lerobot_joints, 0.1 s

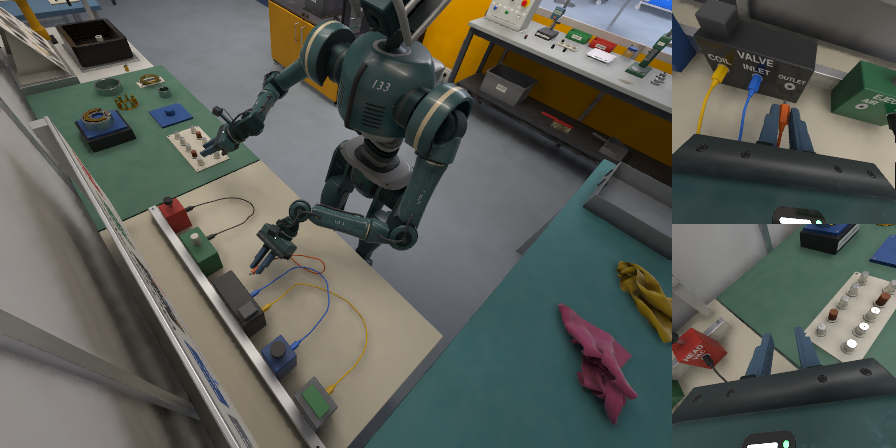R joints 5 50 -28 124 -8 -89 -99, 446 -378 142, 63 -53 -56, -65 -76 -1, 31. L joints 24 15 -50 95 -17 -69 -121, 548 85 69, 80 6 -60, 7 -100 -2, 15. Torso joints 482. Base. Camera 727 505 855, -47 -40 -79, -74 67 10
{"right_j1.pos": 5.5, "right_j2.pos": 50.4, "right_j3.pos": -28.0, "right_j4.pos": 124.1, "right_j5.pos": -8.4, "right_j6.pos": -88.7, "right_j7.pos": -99.0, "right_grip.pos": 28, "left_j1.pos": 23.8, "left_j2.pos": 15.3, "left_j3.pos": -50.2, "left_j4.pos": 95.2, "left_j5.pos": -16.9, "left_j6.pos": -68.7, "left_j7.pos": -120.8, "left_grip.pos": 13, "t1.pos": 481.9, "forward.pos": 0.0, "left.pos": 0.0, "turn_left.pos": 0.0}

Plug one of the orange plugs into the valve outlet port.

{"right_j1.pos": 5.4, "right_j2.pos": 50.5, "right_j3.pos": -28.0, "right_j4.pos": 124.1, "right_j5.pos": -8.4, "right_j6.pos": -88.7, "right_j7.pos": -99.0, "right_grip.pos": 28, "left_j1.pos": 25.1, "left_j2.pos": 16.6, "left_j3.pos": -50.7, "left_j4.pos": 91.7, "left_j5.pos": -14.1, "left_j6.pos": -62.0, "left_j7.pos": -122.3, "left_grip.pos": 0, "t1.pos": 481.9, "forward.pos": 0.0, "left.pos": 0.1, "turn_left.pos": 0.0}
